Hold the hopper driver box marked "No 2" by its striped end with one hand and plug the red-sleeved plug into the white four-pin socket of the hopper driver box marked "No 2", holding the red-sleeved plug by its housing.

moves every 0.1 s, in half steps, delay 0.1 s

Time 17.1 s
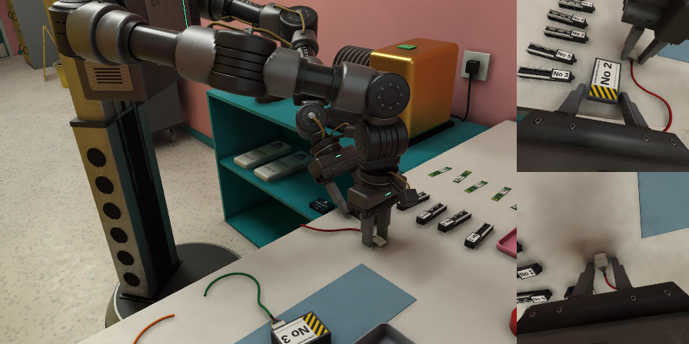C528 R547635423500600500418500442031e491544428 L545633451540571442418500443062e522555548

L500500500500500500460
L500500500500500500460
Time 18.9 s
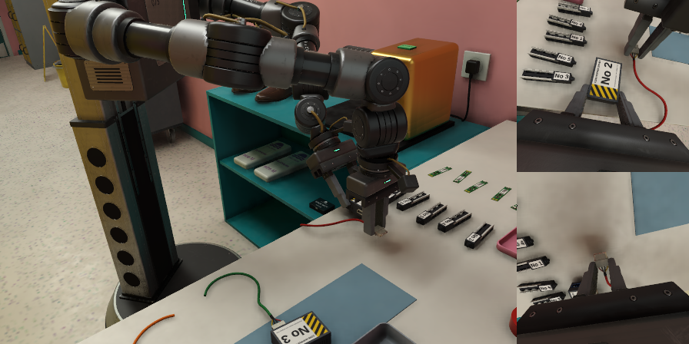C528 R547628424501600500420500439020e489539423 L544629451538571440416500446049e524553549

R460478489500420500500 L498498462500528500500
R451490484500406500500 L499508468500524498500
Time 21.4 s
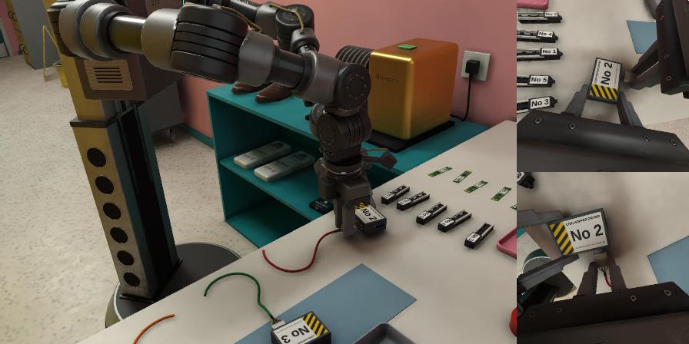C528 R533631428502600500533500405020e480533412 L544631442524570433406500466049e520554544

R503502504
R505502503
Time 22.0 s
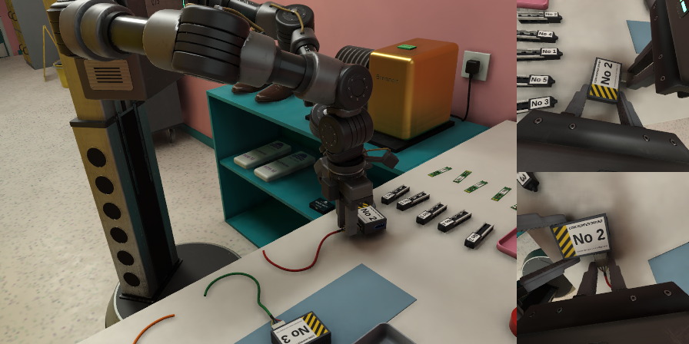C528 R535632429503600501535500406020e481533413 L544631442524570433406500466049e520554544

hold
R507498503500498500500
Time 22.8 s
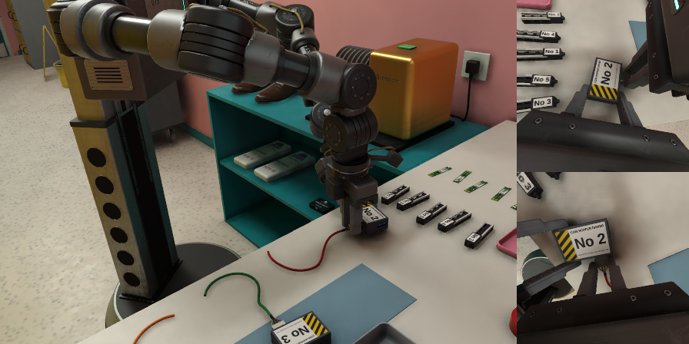C528 R537632429503600501536500407020e482534414 L545631442525571434406501465049e520554544

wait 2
R509498505499498496500
R515500506501496496500
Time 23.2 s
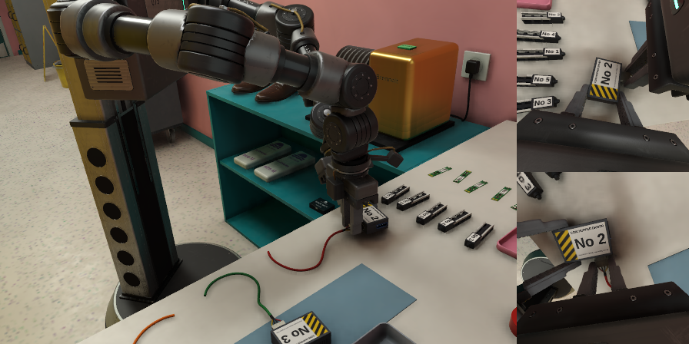C528 R537632429503600501536500407020e482534414 L545631442525571434406501465049e520554544

R522500508501494496500
R522500508501494494500
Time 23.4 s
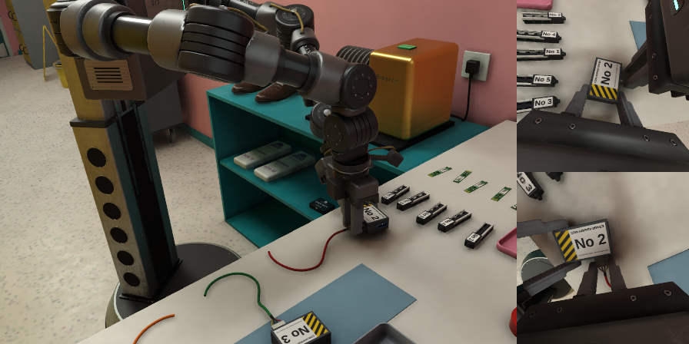C528 R538632429504600501537500407020e482534415 L545631443526571434406501465049e520554544

R524498508
R524498510501496494500
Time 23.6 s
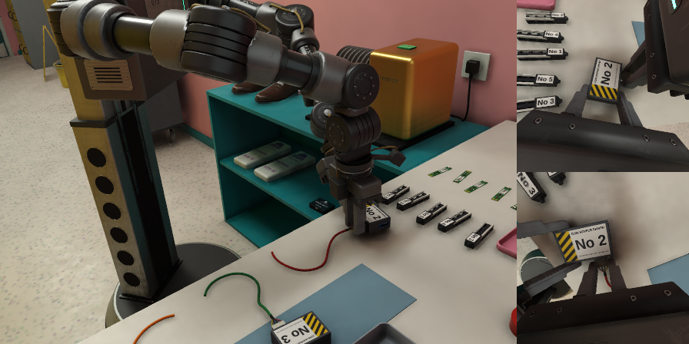C528 R539632430504600501539500408020e483534416 L546631443527571435407502463049e520554544

R524498510
R524498510
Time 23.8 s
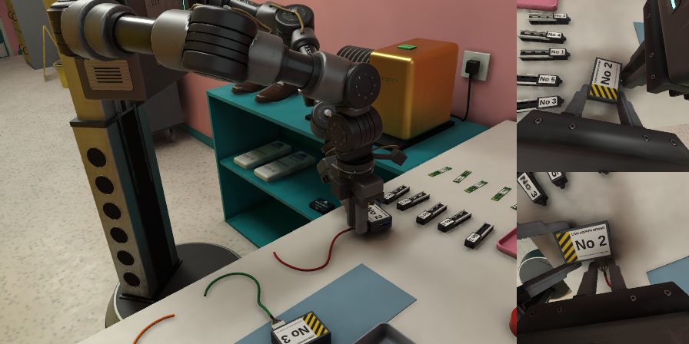C528 R540632430504600501540499408020e484534416 L547631443528571435407502462049e520554544

R524498510501498494500
hold
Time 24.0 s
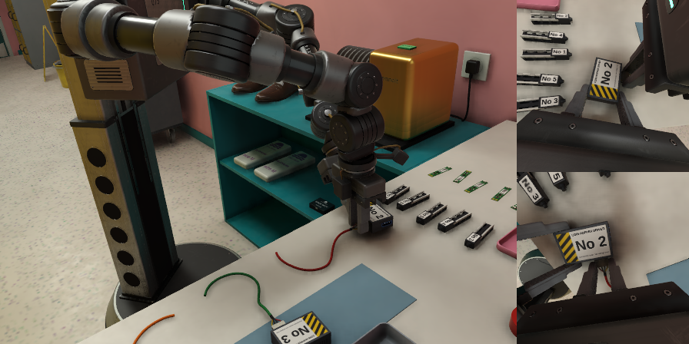C528 R541632430504600501541499409020e484534417 L547631443529571435408502462049e520554544

R520498509503498493500
hold
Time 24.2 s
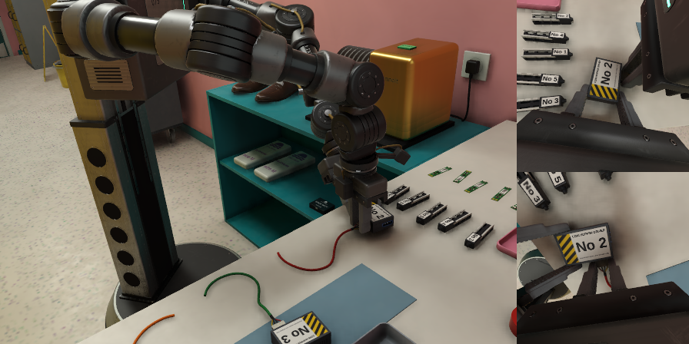C528 R542632431504600501541499409020e485534418 L547631443529571435408502462049e520554544

hold
hold
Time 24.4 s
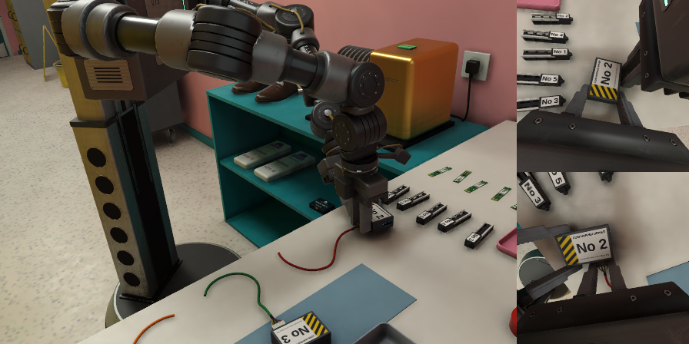C528 R542632431504600502541500409020e485534418 L547631443529571436408503461049e520554544

R498498502499504496500
R486496498500510500500
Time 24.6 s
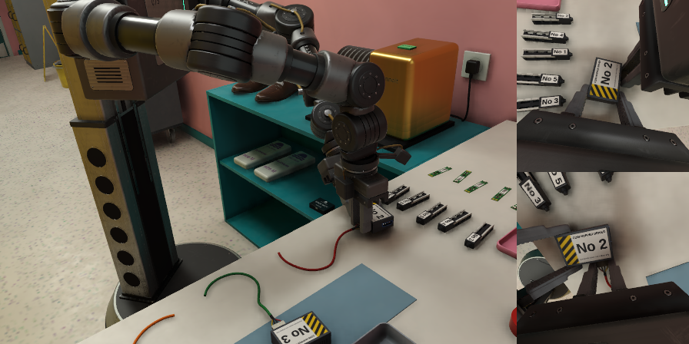C528 R542632431504600502541500409020e485534418 L547631443529571436408503461049e520554544

R479496497500512502500
R481498497498510502500
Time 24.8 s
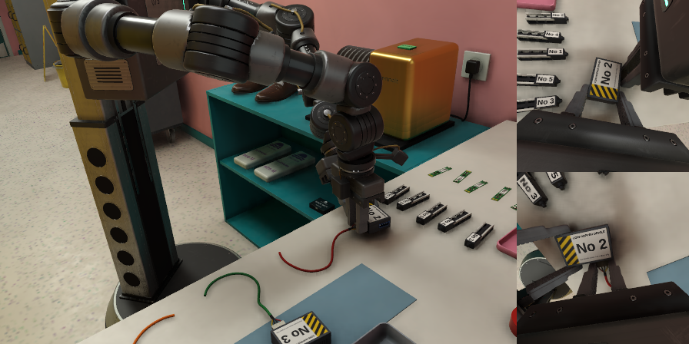C528 R539632430503600501537500407020e484534416 L545631442526571434406501465049e520554544

R485498496498506502500
R487500498498504502500
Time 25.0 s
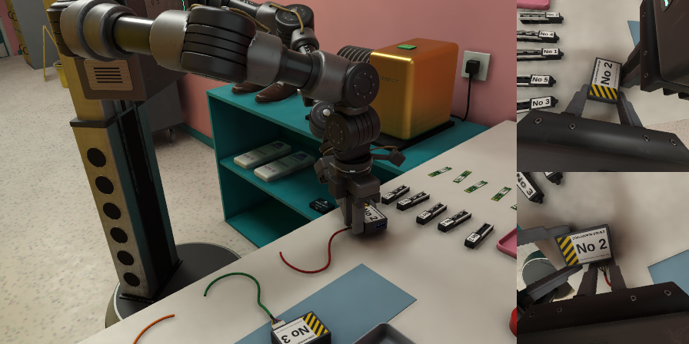C528 R538632430503600500535499406020e483534416 L544631442524570433406500466049e520554544

hold
R494500499
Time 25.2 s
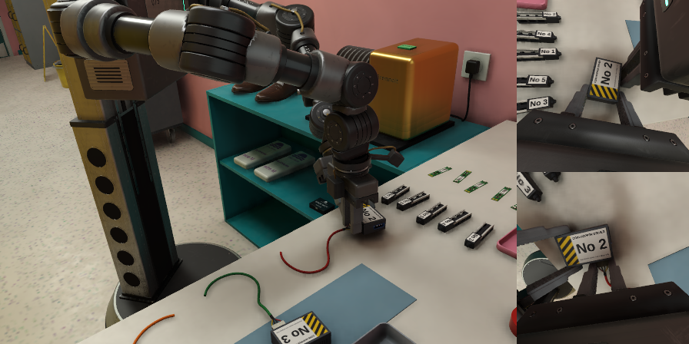C528 R537631429503600500534499406020e483534415 L544631442523570433406500467049e520554544

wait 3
R498502500 L504502501
R500504500 L504504501
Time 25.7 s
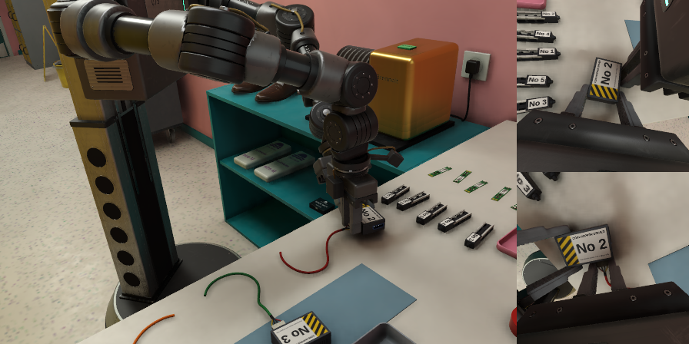C528 R537631429503600500534499406020e483534415 L543631442523570433405500467049e520554544

R502508500500498500500e505498505 L504506501
R502510502 L504508501
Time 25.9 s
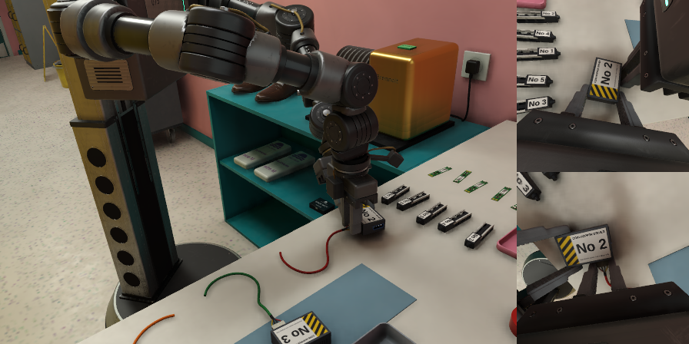C528 R537632429502600500534499406020e483534415 L543632442523570433406500467049e520554544

R502508502 L502506502
R500504502500498500500
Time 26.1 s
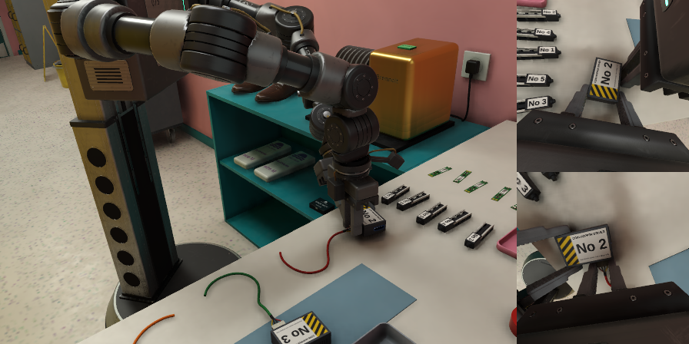C528 R537633429503600500534499406020e483534416 L544632442524570433406500467049e520555544

L500500500
hold
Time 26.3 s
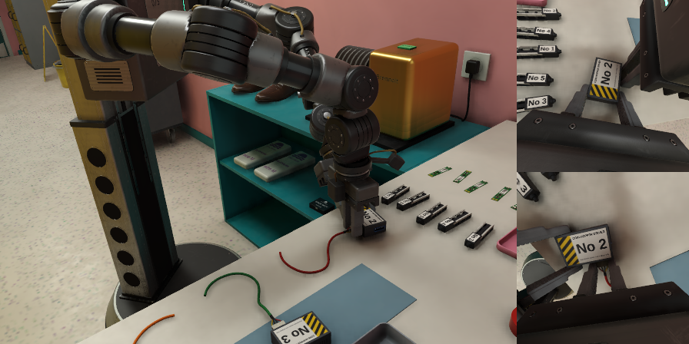C528 R538633430503600500535500406020e483534416 L544633442524571433406500466049e519555544

R500500500
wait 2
R498500500500500500510 L500498500500500500517
